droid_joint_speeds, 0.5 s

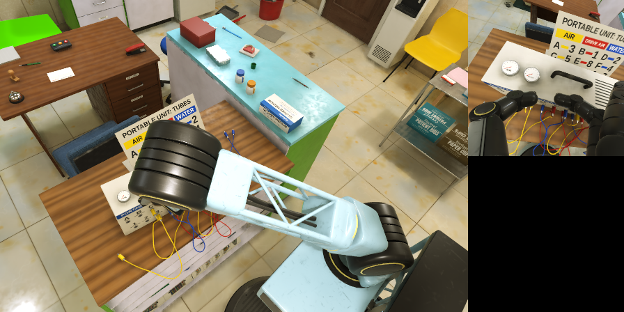R joints -48 54 -26 124 20 -28 102, 702 182 290, 67 -11 -74, 3 -98 17, 28, tips 0 -27 158, 30 123 158, 0 24 160, -30 123 159. Torso joints 901. Base. Camera 147 449 1303, 36 -47 -80, -70 -71 9

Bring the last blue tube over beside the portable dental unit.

[0.55, -0.07, 0.08, 0.01, -0.52, -0.02, 0.02, 0.82, 0.000, 0.000, 0.000, 0.000, 0.000, 0.000, 0.000, 0.000, 0.000, 0.000, 0.000, 0.000, -0.001, 0.000, 0.000, 0.000]
